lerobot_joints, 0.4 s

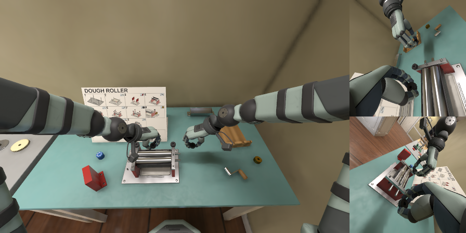R joints 149 17 14 120 -16 -22 -71, 423 -85 1018, 0 0 -100, 17 98 0, 17, tips 12 25 104, 21 54 105, 5 54 105, -8 36 47. L joints 157 3 6 130 -21 1 -42, 425 81 1019, 1 0 -100, -64 77 0, 16, tips 14 -25 104, 20 -54 105, 5 -53 104, -9 -36 47. Torso joints 746. Base. Camera 137 -5 1481, 70 -1 -72, -2 -100 0
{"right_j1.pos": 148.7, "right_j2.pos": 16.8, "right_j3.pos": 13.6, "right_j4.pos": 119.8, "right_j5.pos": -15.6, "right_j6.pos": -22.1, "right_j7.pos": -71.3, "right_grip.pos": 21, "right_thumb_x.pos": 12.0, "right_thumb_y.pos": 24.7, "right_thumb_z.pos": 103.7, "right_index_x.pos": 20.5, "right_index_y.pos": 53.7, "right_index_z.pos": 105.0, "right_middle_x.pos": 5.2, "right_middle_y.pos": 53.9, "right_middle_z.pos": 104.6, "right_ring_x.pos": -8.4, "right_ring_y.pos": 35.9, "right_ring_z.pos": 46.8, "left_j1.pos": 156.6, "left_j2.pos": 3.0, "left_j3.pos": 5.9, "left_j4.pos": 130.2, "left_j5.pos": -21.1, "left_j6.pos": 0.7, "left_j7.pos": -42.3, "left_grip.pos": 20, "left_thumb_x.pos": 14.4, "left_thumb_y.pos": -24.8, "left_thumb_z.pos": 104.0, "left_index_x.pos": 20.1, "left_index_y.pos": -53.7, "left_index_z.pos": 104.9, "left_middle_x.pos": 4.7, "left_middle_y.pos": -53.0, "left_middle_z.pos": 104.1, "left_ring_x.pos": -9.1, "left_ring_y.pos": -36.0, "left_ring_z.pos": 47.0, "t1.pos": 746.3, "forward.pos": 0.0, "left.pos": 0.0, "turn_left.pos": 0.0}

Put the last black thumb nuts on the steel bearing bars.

{"right_j1.pos": 148.0, "right_j2.pos": 17.1, "right_j3.pos": 13.2, "right_j4.pos": 118.8, "right_j5.pos": -15.9, "right_j6.pos": -22.7, "right_j7.pos": -71.7, "right_grip.pos": 2, "right_thumb_x.pos": 15.0, "right_thumb_y.pos": 46.3, "right_thumb_z.pos": 95.7, "right_index_x.pos": 18.3, "right_index_y.pos": 41.7, "right_index_z.pos": 101.0, "right_middle_x.pos": 4.9, "right_middle_y.pos": 44.8, "right_middle_z.pos": 100.6, "right_ring_x.pos": -8.4, "right_ring_y.pos": 35.6, "right_ring_z.pos": 46.7, "left_j1.pos": 155.8, "left_j2.pos": 2.4, "left_j3.pos": 6.5, "left_j4.pos": 129.0, "left_j5.pos": -20.8, "left_j6.pos": 0.4, "left_j7.pos": -41.5, "left_grip.pos": 1, "left_thumb_x.pos": 14.4, "left_thumb_y.pos": -50.8, "left_thumb_z.pos": 93.0, "left_index_x.pos": 17.7, "left_index_y.pos": -39.6, "left_index_z.pos": 99.7, "left_middle_x.pos": 4.7, "left_middle_y.pos": -40.5, "left_middle_z.pos": 98.0, "left_ring_x.pos": -9.1, "left_ring_y.pos": -36.0, "left_ring_z.pos": 46.9, "t1.pos": 746.3, "forward.pos": -55.3, "left.pos": 72.1, "turn_left.pos": 0.0}
